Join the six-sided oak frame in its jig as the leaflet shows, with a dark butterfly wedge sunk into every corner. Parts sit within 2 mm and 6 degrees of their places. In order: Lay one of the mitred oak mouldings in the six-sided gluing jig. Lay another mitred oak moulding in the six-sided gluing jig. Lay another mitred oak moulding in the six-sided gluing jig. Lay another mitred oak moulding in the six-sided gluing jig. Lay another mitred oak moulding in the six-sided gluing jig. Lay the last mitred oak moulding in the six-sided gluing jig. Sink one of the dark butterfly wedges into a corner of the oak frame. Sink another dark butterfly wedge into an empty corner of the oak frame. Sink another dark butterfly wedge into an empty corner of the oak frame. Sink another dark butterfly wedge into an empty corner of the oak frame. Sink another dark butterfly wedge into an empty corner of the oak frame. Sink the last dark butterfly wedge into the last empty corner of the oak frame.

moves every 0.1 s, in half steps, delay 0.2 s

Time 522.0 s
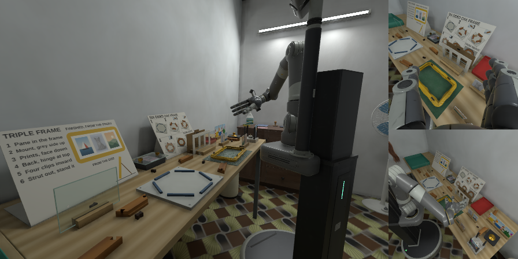C509 R581523577412545483481500598152t500408676i530590678m500590678r470590678e638440505

hold
Ri500503499r500503499
Ri500513494r500513494
Ri500520490r500520490
Ri500527483r500527483
Ri500521485r500521485
Ri500514489r500514489
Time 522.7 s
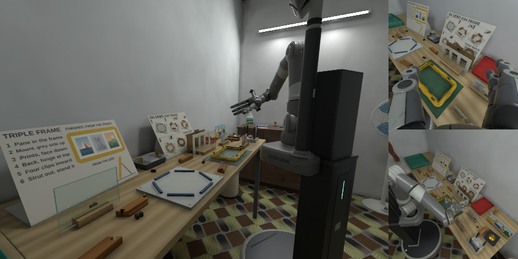C509 R581523577412545483481500598152t500408676i530606671m500590678r470606671e638440505

Ri500507494r500507494
hold
hold
hold
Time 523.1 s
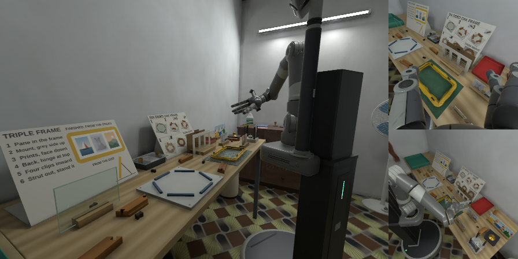C509 R581523577412545483481500598152t500407676i530624658m500590678r470624658e638440505

hold
Re513500500
hold
Re516502499
hold
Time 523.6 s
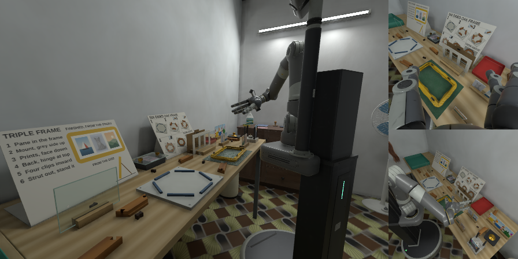C509 R581523577412545483481500598152t500407676i530625657m500590678r470625657e639440505

Re516500499
hold
Re516502499
hold
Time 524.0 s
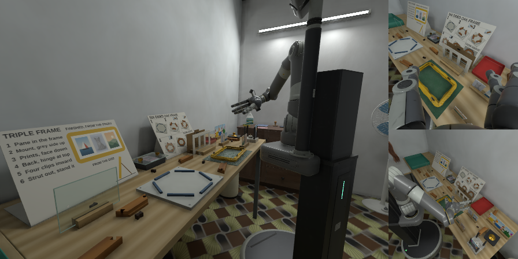C509 R581523577412545483481500598152t500407676i530625657m500590678r470625657e642440505

Re518502500
Re522502499
Re522502499
Re520504500
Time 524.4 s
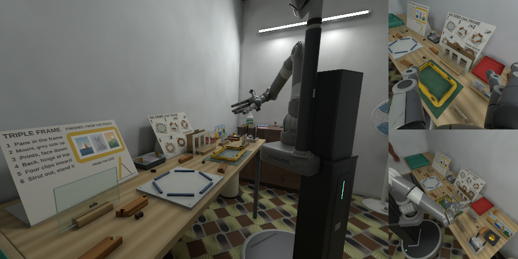C509 R581523577412545483481500598152t500407676i530625657m500590678r470625657e645440505

Re522504499
Re524504500
Re526504501
Re529506500
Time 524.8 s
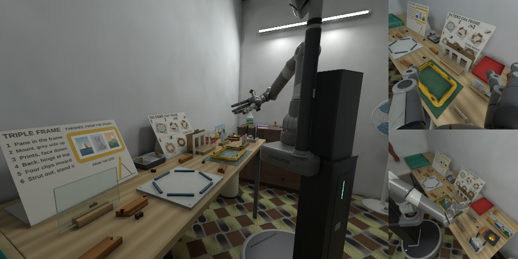C509 R581523577412545483481500598152t500407676i530625657m500590678r470625657e652441504

Re530508501
R500500500e533510500
Re535510501
Re537512502
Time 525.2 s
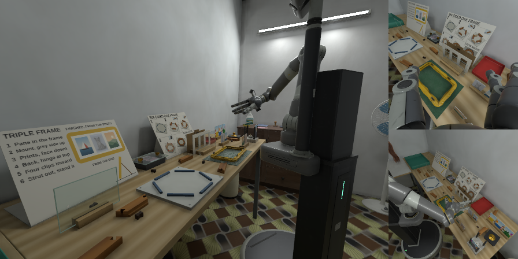C509 R581523577412545483481500598152t500407676i530625657m500590678r470625657e656442505

Re540514503
Re543516503
Re545518503
Re545520503
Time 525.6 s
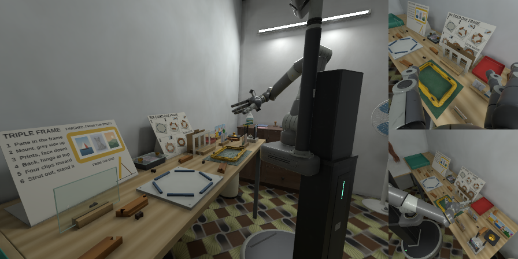C509 R581523577412545483481500598152t500407676i530625657m500590678r470625657e665445505

Re546522506
Re546526506
Re546528506
Re545528508
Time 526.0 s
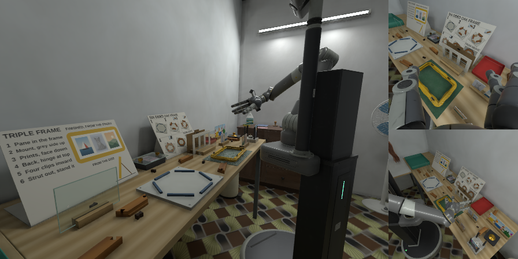C509 R581523577412545483481500598152t500407676i530625657m500590678r470625657e677451506

R500500500e545530508
Re544532510
Re542534509
Re540534510
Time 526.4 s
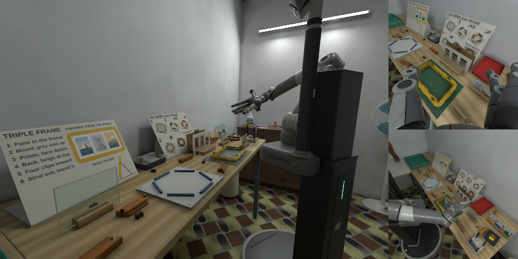C509 R581523577412545483481500598152t500407676i530625657m500590678r470625657e685456508

Re540536510
Re537538511
Re536538513
Re533538513
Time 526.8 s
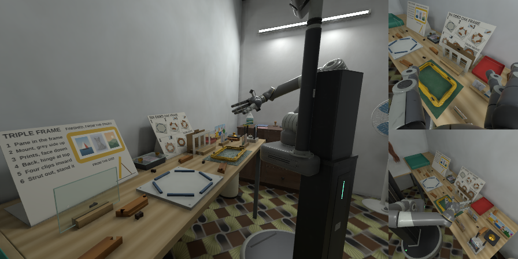C509 R581523577412545483481500598152t500407676i530625657m500590678r470625657e694463510

Re532540513
Re530542512
R496500498498500499500t500505500m500495500e526538515
R484500492495498497500t500512500m500488500e513524519
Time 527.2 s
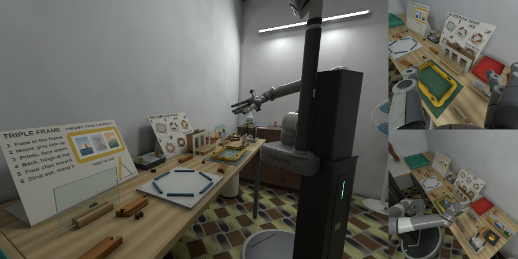C509 R581523577412545483481500598152t500407676i530625657m500590678r470625657e701472512

R468502483492498494500t500511500m500489500e491500520
R447502471489496490500t500510499m500490499
R431502459484496488500t500508499m500490499
R416502443479496484500t500507500m500489500
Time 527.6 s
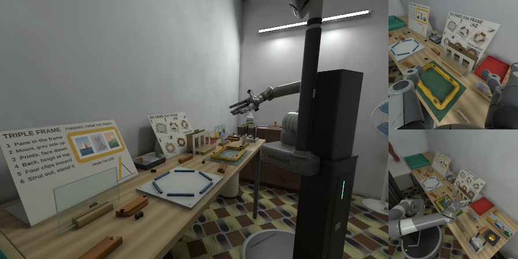C509 R576523575414546480480505598136t500419676i530625657m500578679r470625657e704477516

R407502430478496481500t500506500m500488500
R405502420479496479500t500507500m500488500
R410502414481498480500t500507500m500488500
R418500406484500477500t500508499m500488500
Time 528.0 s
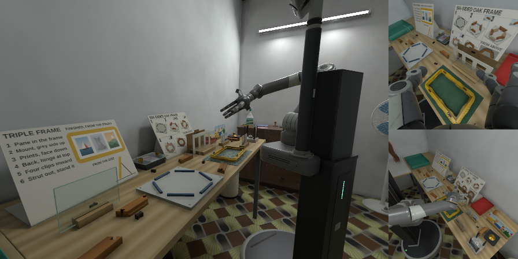C509 R557524561421553469479524595114t500427676i530625657m500564678r470625657e690466522

R425502401489500477500t500508500m500488500
R432504395496502476500t500509500m500488495
R442506393502504477500t500509500m500488489e432448442
R453514388511506476500t500510499m500487483e459464446
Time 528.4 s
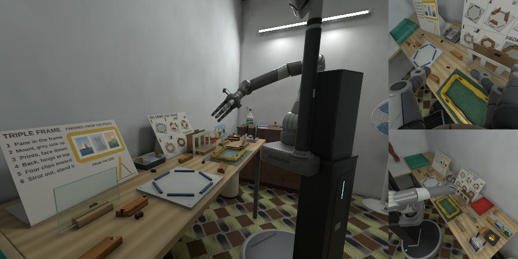C509 R538525537434565463485538591087t500437676i530625657m500547677r470625657e666450517

R468522394522508477500t500510500m500496493e479478455
R483524415530506483500t500510499m500497493e490484456
R493524435532502488500t500512492e494486457
R498522453530500492500t500512488e497492470
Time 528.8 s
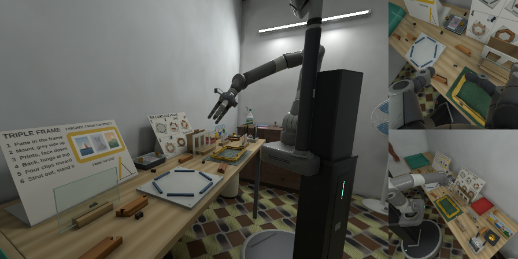C509 R531529517443578474495528596067t500446676i530625657m500536664r470625657e660444508

R500516467529496496500t500512484m500499499e500496482
R500512471524492500500t500511494i500498502m500492498r500498502e502498492
R498506472519492502500t500498501i500501500m500499500r500501500e503500499
R495502473516490503500t500499498m500501500e503504508
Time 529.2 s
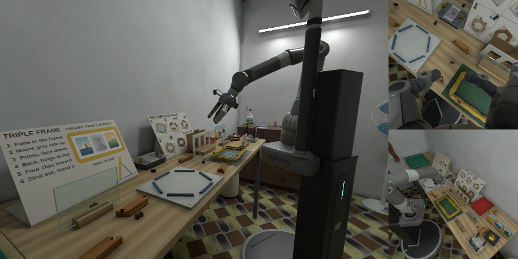C509 R530533507448585492494506600049t500462662i530625657m500534660r470625657e659442501

R493498468514486504500t500501497i500500499m500501500r500500499e503506517
R485494442512476508500t500501496m500502500e499508535
R477492416510466511500t500500499i500502498r500502498e489512552
R477496412503466508500t500499499i500503497r500503497e476510555
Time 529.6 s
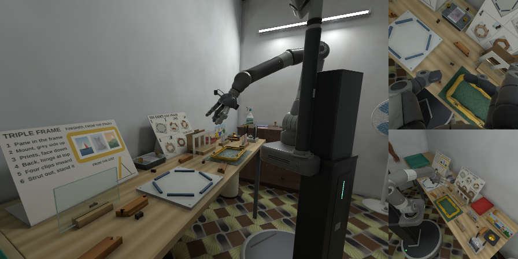C509 R529534500446584497485493599045t500464659i530623659m500532660r470623659e659443502

R480502420497470505500i500503497r500503497e467506542
R481508423496472505500i500505496r500505496
R483518413493470501500
R484528406493470497500i500505496r500505496e436494510
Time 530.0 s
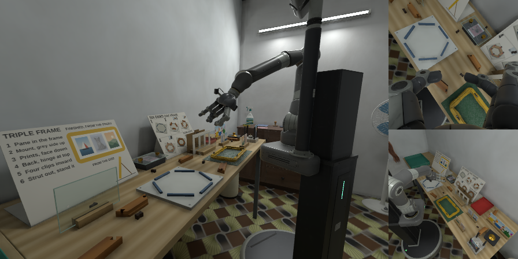C509 R524533481443581486462489592047t500464658i530620661m500534660r470620661e655444512

R489532411494472495500e434490495
R494534420495474496500i500501499r500501499e437492493
R499530440497480496500e449496496
R501524461497488496500
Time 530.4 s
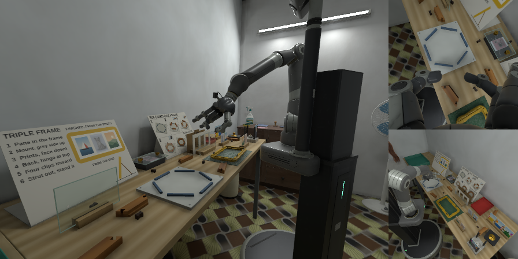C509 R521539461450581471443494582047t500463658i530625657m500534660r470625657e641443513

R501512478499494497500
hold
R500500500
hold
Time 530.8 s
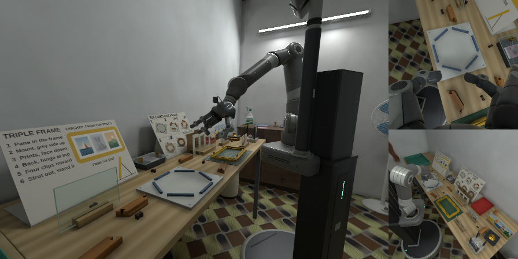C509 R521544453454582467436495576047t500463658i530625657m500534660r470625657e633442512

hold
R505508504503496499500
R510520511508494497500
R517532521513490495500
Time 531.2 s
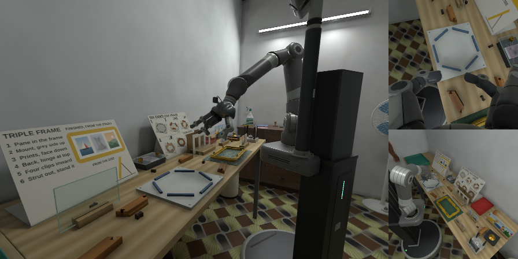C509 R521544453454582466435495576047t500463658i530625657m500534660r470625657e633442512

R522544528518486491500
R528554535523482489500
R531564541527476489500
R532564544528472487500
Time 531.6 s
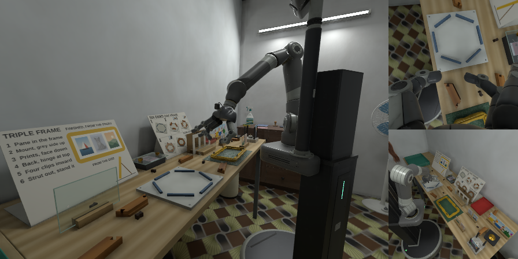C509 R526554460463589473427490567047t500463658i530625657m500534660r470625657e630441509

R530562545529472485500
R526558539528476487500e465490444
R523548531525478490500e468494456
R520538529520480490500e468502489
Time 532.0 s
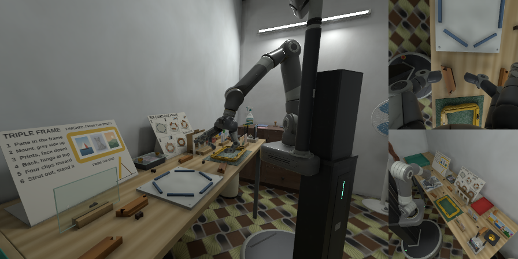C509 R532567468475596485415486550047t500463658i530625657m500534660r470625657e624440505

R517536530519482489500e465506504
R515536525518484491500e463506503
R514528518517486492500e469506501
R510522516514490493500
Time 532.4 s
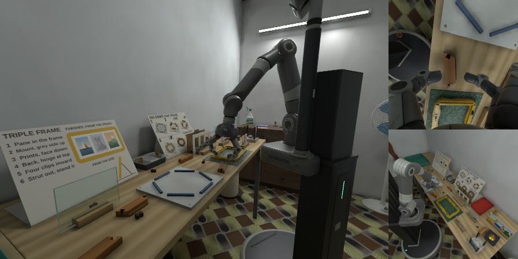C509 R537577475485599497406487533047t500463658i530625657m500534660r470625657e615441501

R506512511508494497500
hold
hold
hold
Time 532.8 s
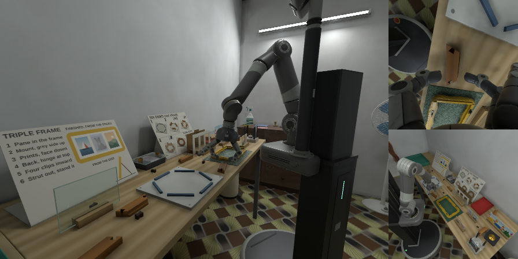C509 R538580478488599503404488527047t500463658i530625657m500534660r470625657e611441502

R498512499
R498524499501502498500
R497530501
R497528501
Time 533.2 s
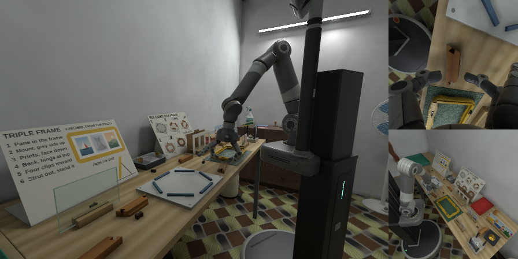C509 R538582478488599503404488527047t500463658i530625657m500534660r470625657e610442502

R497526501
R498522499
R498514499
R499508502
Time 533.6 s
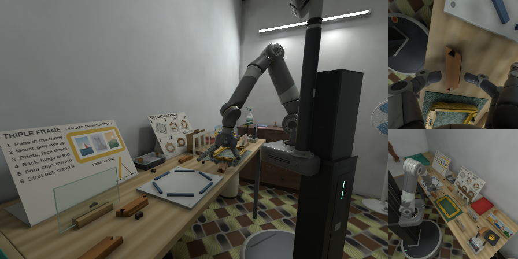C509 R538588478489599503405489528047t500463658i530625657m500534660r470625657e603444505

hold
hold
R500500500t500503500m500496501
Rt500511500m500489501
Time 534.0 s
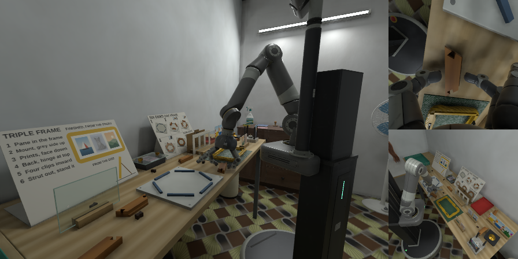C509 R537590478489599503405488527047t500463658i530625657m500534660r470625657e601445506

Rm500488500
Rt500512500m500488500
Rt500510500m500495500
Rt500498499i500499501m500497498r500499501
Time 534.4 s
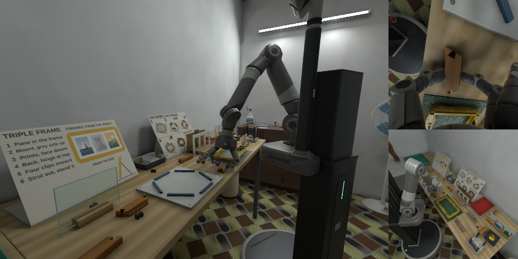C509 R537590478489599503405488528029t500472658i530625657m500524660r470625657e601445506

Rt500500497i500496504m500492495r500496504
Rt500503495i500493506m500486492r500493506
Rt500503497i500491507m500492496r500491507
Rt500502498i500493505m500496499r500493505
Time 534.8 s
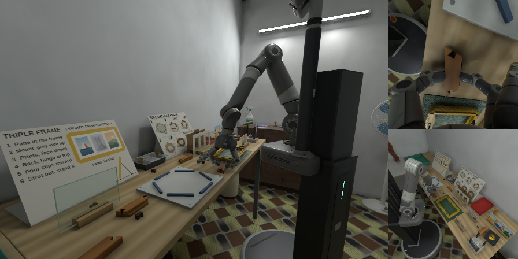C509 R537590478489599503405488528027t500472658i530623659m500522659r470623659e601445506

Rt500503499m500495499
Rt500506498i500502499m500492498r500502499
Ri500503498r500503498
R501498498t500507498i500503498m500490497r500503498
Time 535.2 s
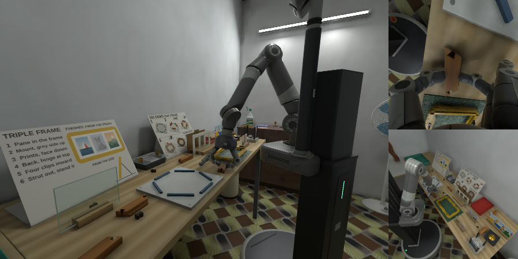C509 R537590478489599503405488528026t500472657i530609670m500521659r470609670e601445506

R499486493499500502500t500508497i500501499r500501499
R496472485498502504500t500508497m500488495
R488466465494504508500t500509497i500499501m500486494r500499501
R476470447487504509500
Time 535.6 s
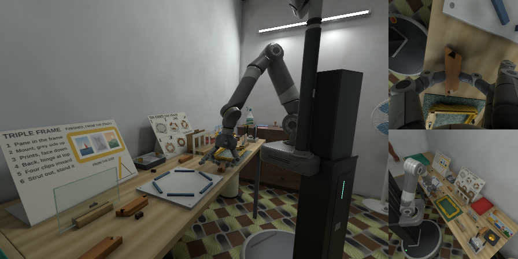C509 R537588477488599503405487528026t500473657i530610669m500522661r470610669e603445505

R464476430480504506500
R457478418472504502500i500499500m500485492r500499500
R448482407471506502500e455528539
R445486401475508506500i500498501r500498501e445526518
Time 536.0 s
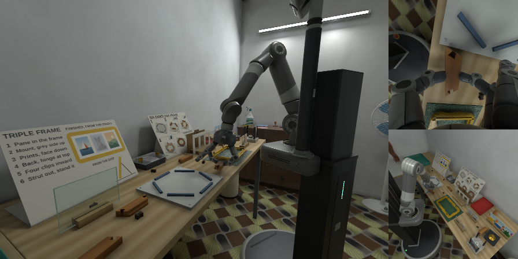C509 R531581464482598492407486533025t500473658i530609670m500522661r470609670e605443503

R450494413490512507500i500494503r500494503e449516483
R461498427504512506500e453510458
R464498435511512505500i500494503r500494503e455510450
R464498439517512501500i500495503r500495503e442520449
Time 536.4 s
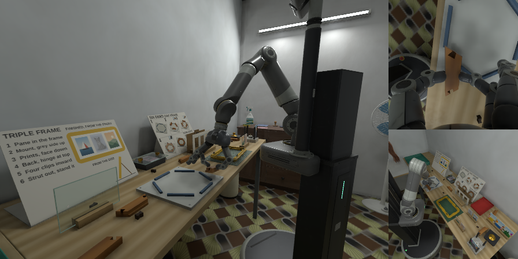C509 R520579444479596482410488541025t500473658i530604672m500522661r470604672e594448506

R464500439524512496500i500495502r500495502e428534451
R465502442524512491500e422544450
R467506447518510486500
R475512455510508487500i500498501r500498501
